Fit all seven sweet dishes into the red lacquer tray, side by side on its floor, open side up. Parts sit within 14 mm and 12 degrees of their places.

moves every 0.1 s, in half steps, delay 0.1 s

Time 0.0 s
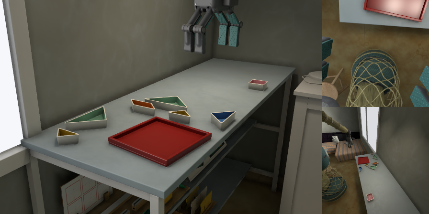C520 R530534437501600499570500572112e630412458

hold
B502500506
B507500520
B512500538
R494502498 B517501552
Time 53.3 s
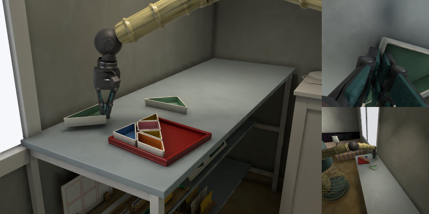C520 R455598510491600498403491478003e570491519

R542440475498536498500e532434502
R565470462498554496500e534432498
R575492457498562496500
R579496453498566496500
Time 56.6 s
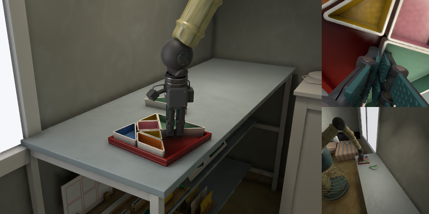C520 R512602478500600510489490599003e574441484

hold
R500502500500500500510
R500502500500500500508
hold
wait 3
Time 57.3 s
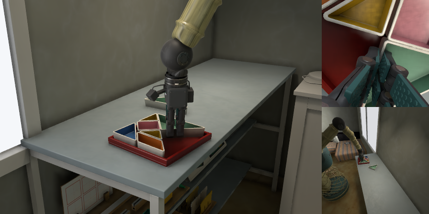C520 R512602478500600510489490599006e574441484

R502496500
R502480498
R500462500500500500506
R499442512500504500500
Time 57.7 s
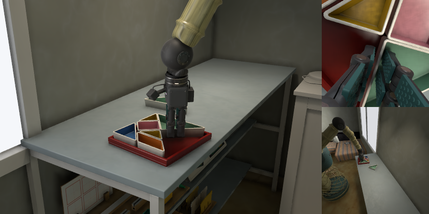C520 R512601478500600510489490599014e575440484

R496432530500508500500
R492450558500518500500e543488539
R490476586500526500500e531506548
R489494599500528500500
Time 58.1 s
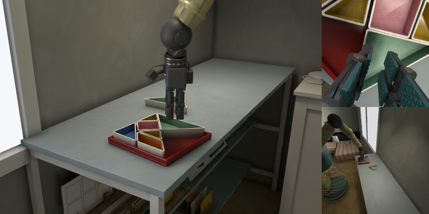C520 R511588485501600510496490599020e584435488

R487498603500530500500
R487500601500530502500
R489500601500530502500
R489500601502530500500
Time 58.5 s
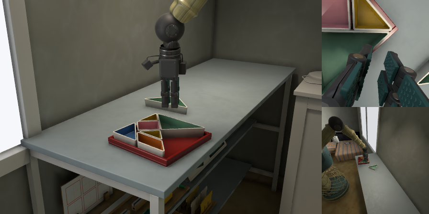C520 R509588504503600509515491598020e587440499

R489500601502530500500e505528538
R487498599502530500500
R489502595502528500500
R491512578502524502500
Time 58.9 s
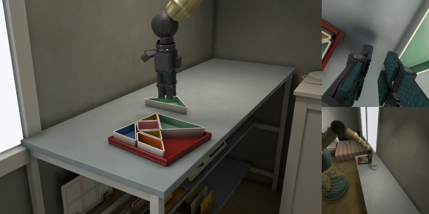C520 R506588529505600508539491591020e589446507

R492526554502518502500
R496526530
R499522510
R500512502
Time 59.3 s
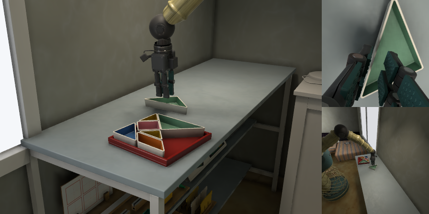C520 R505592542505600508551491585020e587452511

hold
hold
hold
R500510498500502500500
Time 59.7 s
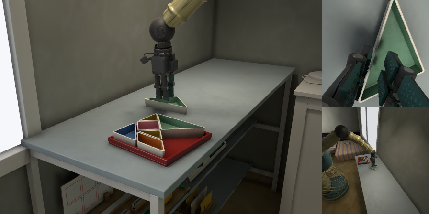C520 R505594542505600508551490585020e586453511

R500522498
R500532498
R500534500
R500526500
